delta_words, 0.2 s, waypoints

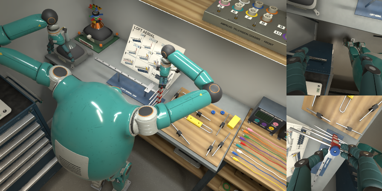R 168 969 864, 0 100 0, -10 0 -99, 32, tips 0 -25 146, 12 24 147, -12 24 146. L -403 852 935, 0 100 0, 89 0 -46, 126, tips 0 75 145, 12 -74 147, -12 -74 147. Base. Camera 1186, 5 78 62, 100 -6 0

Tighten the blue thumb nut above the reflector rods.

R left 1 down 1 away 1 ccw 26 close 1t500500500i500500500m500500500 L down 1 tipaway 0 B500500500
